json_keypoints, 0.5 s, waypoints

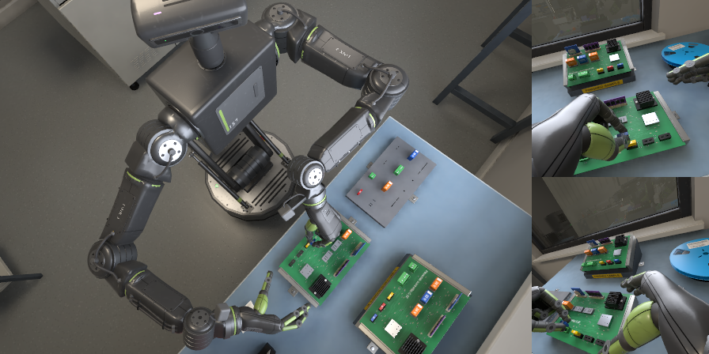R 498 -282 104, -2 85 -53, 100 3 1, 96, tips 15 -12 123, 21 106 124, 4 106 125, -13 107 122, -28 104 102. L 468 -143 85, 5 -43 -90, -99 -10 -1, 0, tips 15 -40 124, 17 -55 126, 6 -45 63, -10 -42 56, -22 -42 51. Base. Camera 433 -226 842, -23 17 -96, 74 67 -6
{"right": {"points": [500.0, -384.4, 166.7, 439.8, -283.8, 103.3, 555.8, -280.8, 104.0], "thumb": [14.9, -12.0, 123.1], "index": [21.1, 105.6, 124.2], "middle": [4.0, 106.3, 125.3], "ring": [-12.5, 106.7, 121.6], "little": [-28.1, 104.4, 102.2]}, "left": {"points": [462.0, -91.2, 193.1, 457.9, -144.2, 85.0, 477.8, -142.2, 85.1], "thumb": [15.5, -40.1, 123.8], "index": [17.1, -55.0, 125.5], "middle": [6.4, -44.9, 63.0], "ring": [-10.4, -42.0, 56.2], "little": [-22.0, -41.9, 50.9]}, "base": [0.0, 0.0, 0.000]}

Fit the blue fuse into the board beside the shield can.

{"right": {"points": [500.1, -384.4, 166.7, 439.9, -283.7, 103.3, 555.8, -280.8, 104.0]}, "left": {"points": [457.9, -166.4, 173.5, 454.1, -219.8, 65.6, 474.0, -217.8, 65.8], "thumb": [16.1, -48.1, 121.6], "index": [17.7, -46.6, 122.6], "middle": [6.4, -45.0, 63.1], "ring": [-10.6, -42.2, 56.1], "little": [-21.4, -41.5, 51.2]}}
